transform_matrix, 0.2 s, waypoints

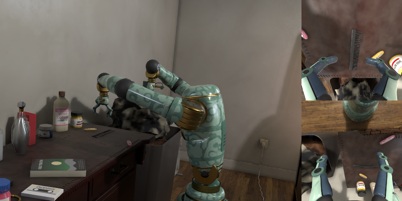R 333 -136 171, 0 0 -100, 0 100 0, 83, tips 0 -50 96, 0 49 97. L 517 -9 95, 0 0 -100, 100 -6 0, 45, tips 0 28 85, 0 -27 85. Camera -210 1467 457, 31 -94 -16, -94 -33 9
right matrix: -1.000 -0.001 -0.005 0.333 -0.001 1.000 0.000 -0.136 0.005 0.000 -1.000 0.171; gripper: 0.083; thumb: 0.000 -0.050 0.096; index: 0.000 0.049 0.097
left matrix: 0.064 0.998 -0.004 0.517 0.998 -0.064 0.003 -0.009 0.002 -0.004 -1.000 0.095; gripper: 0.045; thumb: 0.000 0.028 0.085; index: 0.000 -0.027 0.085

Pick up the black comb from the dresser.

right matrix: -1.000 -0.001 -0.004 0.333 -0.001 1.000 0.000 -0.135 0.004 0.000 -1.000 0.152
left matrix: 0.065 0.998 -0.004 0.516 0.998 -0.065 0.002 -0.008 0.002 -0.004 -1.000 0.077; thumb: 0.000 0.028 0.084; index: 0.000 -0.028 0.085
